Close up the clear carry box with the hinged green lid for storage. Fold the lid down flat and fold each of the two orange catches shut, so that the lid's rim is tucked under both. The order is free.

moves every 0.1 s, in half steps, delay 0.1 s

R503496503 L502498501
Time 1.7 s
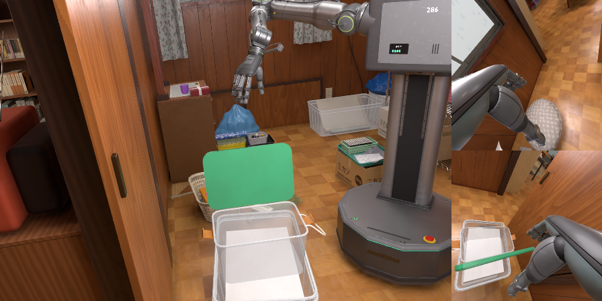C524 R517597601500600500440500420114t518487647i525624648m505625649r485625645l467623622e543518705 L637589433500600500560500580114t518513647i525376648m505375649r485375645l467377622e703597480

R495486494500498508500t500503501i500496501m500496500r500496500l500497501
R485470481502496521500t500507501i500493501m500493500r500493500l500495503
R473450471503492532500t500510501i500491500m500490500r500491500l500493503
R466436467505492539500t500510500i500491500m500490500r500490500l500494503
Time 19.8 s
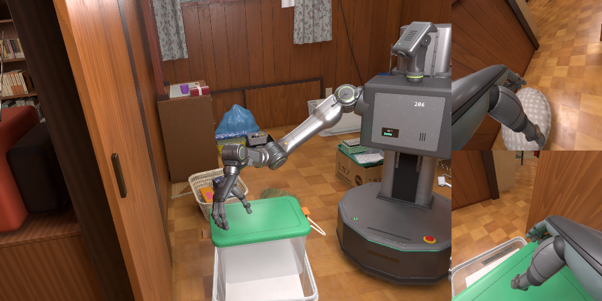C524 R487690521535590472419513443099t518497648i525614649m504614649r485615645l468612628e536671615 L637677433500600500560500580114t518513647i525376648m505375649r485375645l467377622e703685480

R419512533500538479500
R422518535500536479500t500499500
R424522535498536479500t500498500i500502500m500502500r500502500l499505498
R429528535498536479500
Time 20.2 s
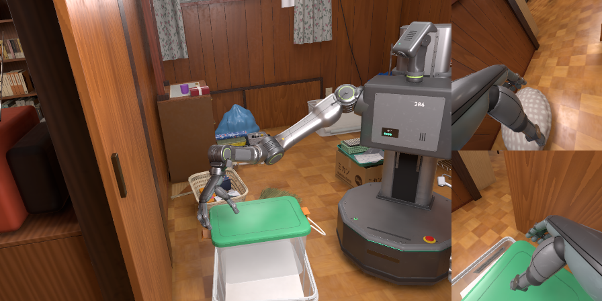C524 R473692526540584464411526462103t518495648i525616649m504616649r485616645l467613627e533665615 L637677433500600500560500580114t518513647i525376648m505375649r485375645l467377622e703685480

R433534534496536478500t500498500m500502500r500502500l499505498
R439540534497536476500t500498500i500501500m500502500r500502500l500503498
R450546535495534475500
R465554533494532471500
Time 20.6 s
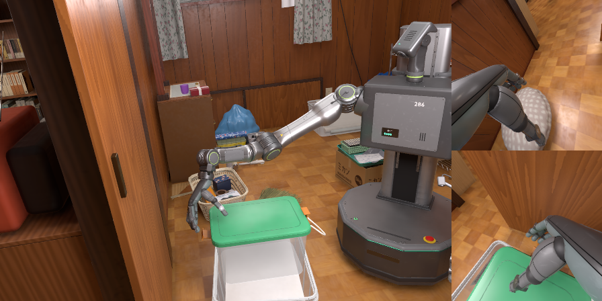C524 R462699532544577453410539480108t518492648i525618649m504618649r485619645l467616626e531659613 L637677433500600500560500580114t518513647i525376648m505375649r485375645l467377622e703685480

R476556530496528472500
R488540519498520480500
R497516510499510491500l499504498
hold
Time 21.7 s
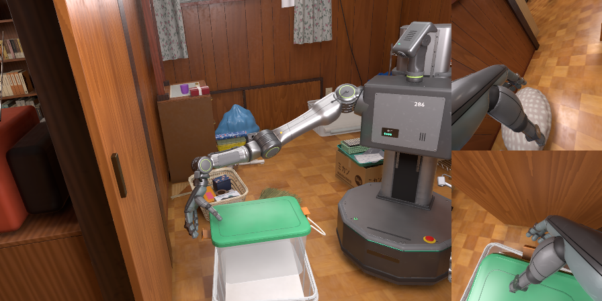C524 R458707535547569445414551490108t518492648i525618649m504618649r485619645l467616626e530656612 L637677433500600500560500580114t518513647i525376648m505375649r485375645l467377622e703685480

hold
hold
hold
R510514509498508487500
R516532517498514474500
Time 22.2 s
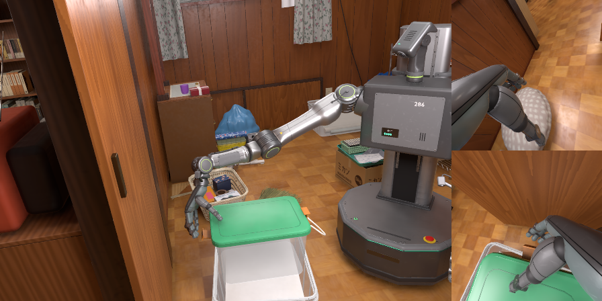C524 R459707535547569445414551490108t518492648i525618649m504618649r485619645l467616626e530657612 L637677433500600500560500580114t518513647i525376648m505375649r485375645l467377622e703684480

R520540525496518465500
R520528523497514470500
R518504516500506481500
R515482507502498492500
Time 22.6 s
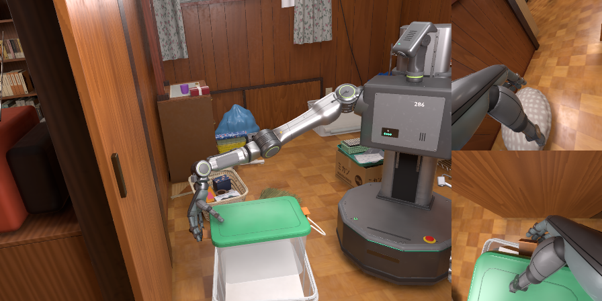C524 R462713539554559439425566497108t518492648i525618649m504618649r485619645l467616626e530655611 L637677433500600500560500580114t518513647i525376648m505375649r485375645l467377622e703685480

R511464499504488501500
R509454497506482508500
R513448498509476513500
R521448498512472514500
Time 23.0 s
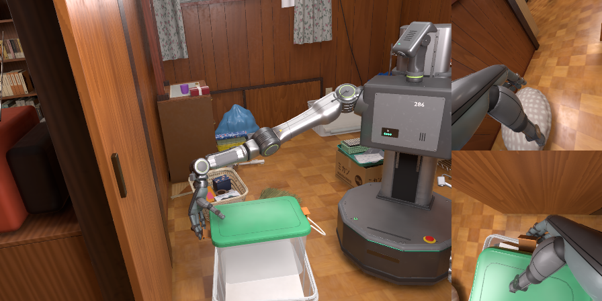C524 R463708539557560444424565493109t518492648i525620649m504618649r485619645l467616626e529652610 L637677433500600500560500580114t518513647i525376648m505375649r485375645l467377622e703685480

R529452501512470514500
R534460500512470514500i499497501
R531472501511472512500
R524484503511474512500i499497501
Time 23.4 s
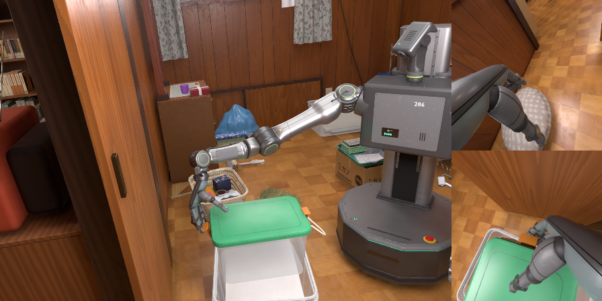C524 R467701539559570459420559485109t518492648i525620649m504618649r485619645l467616626e529653612 L637677433500600500560500580114t518513647i525376648m505375649r485375645l467377622e703685480

R508492507509480511500i500498500
R495496511509484511500i500500499
R491498510
Ri500501500
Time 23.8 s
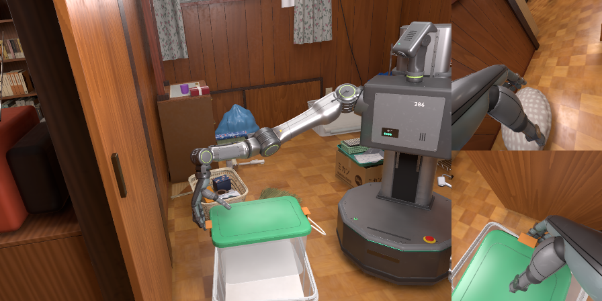C524 R468700541559576471419554479108t518492648i525617649m504618649r485619645l467616626e529652610 L637677433500600500560500580114t518513647i525376648m505375649r485375645l467377622e703685480

hold
Ri500501500
hold
R501494503
R494484506501500504500
R486470510501500509500t500499500i500502500m500502500r501502500l499504498
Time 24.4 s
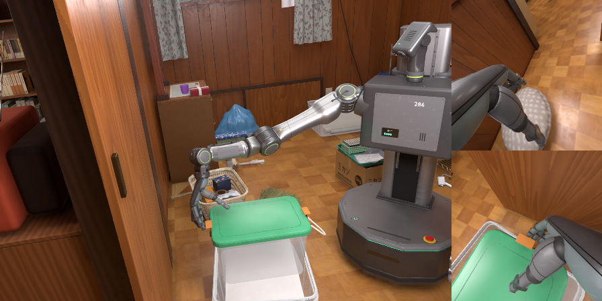C524 R467700541558576472419554478109t518492648i525619649m504618649r485619645l467616626e529651609 L637677433500600500560500580114t518513647i525376648m505375649r485375645l467377622e703685480

R486452517503500509500t500495499m500506500r501506500l499507497
R491438522503500509500i500503500
R502424528502500507500i500503499
R510416530500502506500l500502499
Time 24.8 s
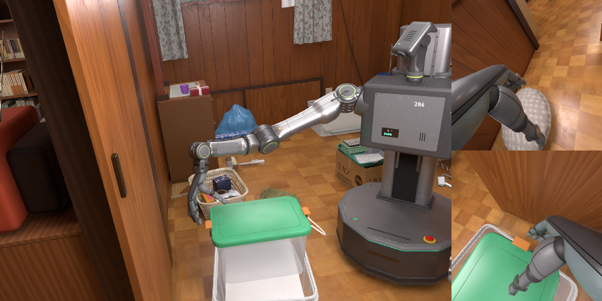C524 R464692544554580473416550479114t518488647i525623649m504624649r486625645l466622623e528650613 L637677433500600500560500580114t518513647i525376648m505375649r485375645l467377622e703684480

R517410533500502506500
R522408532501504504500
R524408530501504504500
R523412528499504502500
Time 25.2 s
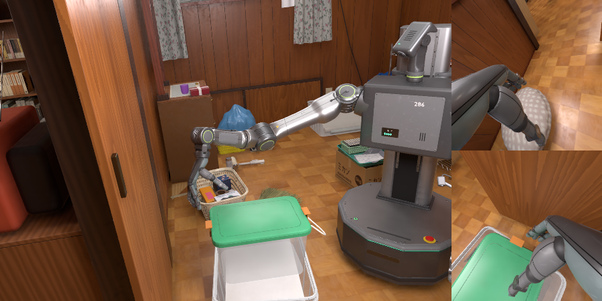C524 R466678550550582472413546481114t518487647i525619650m504624649r486625645l466623622e526649622 L637677433500600500560500580114t518513647i525376648m505375649r485375645l467377622e703684480

R517438520499502502500
hold
hold
hold
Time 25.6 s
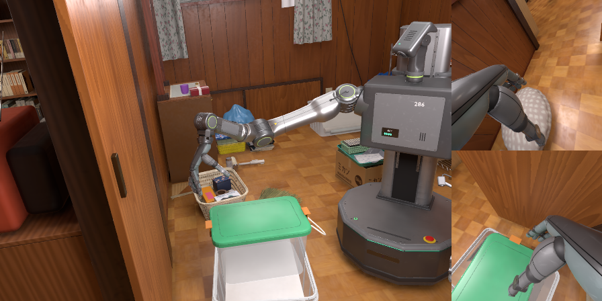C524 R469668553548583471412545483114t518487647i525619650m504624649r486625645l466623622e525647625 L637677433500600500560500580114t518513647i525376648m505375649r485375645l467377622e703685480

hold
hold
hold
hold
